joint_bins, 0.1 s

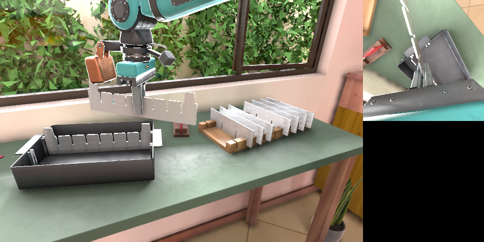R joints -28 7 98 0 74 -12, 648 313 904, 2 1 -100, -65 76 -1, 3. Camera 153 513 1103, 76 -50 -41, -55 -84 0

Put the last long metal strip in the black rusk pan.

123 133 122 128 128 118 0
